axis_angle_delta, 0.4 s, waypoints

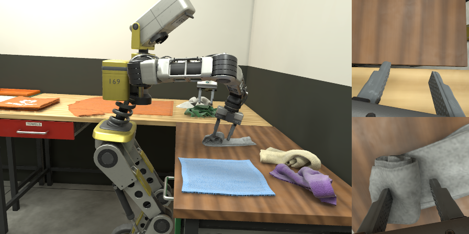R 393 -79 835, -25 4 -97, 96 -13 -25, 54. L 368 291 919, -10 -46 -88, -98 22 0, 55. Base. Camera 135 -1266 1184, 5 97 -22, 100 -4 5

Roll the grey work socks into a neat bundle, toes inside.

right position: -0.9 0.1 3.2; rotation: -0.13 -0.99 -0.02 13.2; gripper: 5.8
left position: 0.0 0.0 0.0
base: 0.0 0.0 0.0
